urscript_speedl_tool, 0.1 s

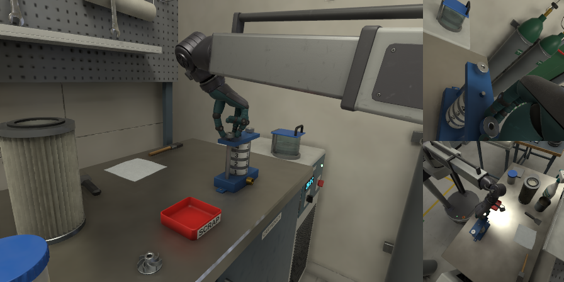R 55 153 657, -1 100 0, 94 1 35, 23, tips 15 29 122, 24 66 123, 6 67 123, -8 31 78, -18 32 70. Base. Camera 319, 1 26 96, 100 -4 0

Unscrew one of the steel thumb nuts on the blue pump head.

speedl(in_tool([-0.007, 0.004, 0.007, -0.03, -0.04, -1.98]), a=5)
rq_move(237)
set_thumb([-0.001, 0.061, -0.018])
set_index([-0.001, -0.030, -0.010])
set_middle([0.000, -0.025, -0.009])
set_ring([0.000, -0.009, -0.037])
set_little([0.008, -0.011, -0.032])
set_base([0.000, 0.000, 0.00])
